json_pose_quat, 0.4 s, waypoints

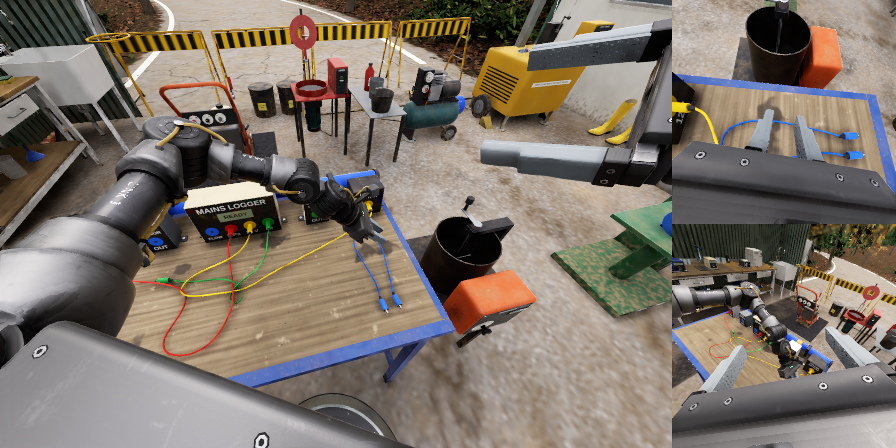R 390 -77 546, 41 87 -28, 87 -29 39, 110. L 586 22 98, 26 -65 -71, -93 -37 -1, 29. Base. Head 16 48. Camera 126 22 635, 64 18 -74, 28 -96 0
{"right": {"position": [0.390, -0.077, 0.546], "rotation": [0.208, -0.573, -0.557, -0.564], "gripper": 0.110}, "left": {"position": [0.586, 0.022, 0.098], "rotation": [0.209, 0.766, -0.520, 0.315], "gripper": 0.029}, "base": [0.000, 0.000, 0.000], "head": [0.279, 0.838]}

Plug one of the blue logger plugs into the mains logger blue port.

{"left": {"position": [0.548, 0.017, 0.094], "rotation": [0.280, 0.619, -0.688, 0.254]}}
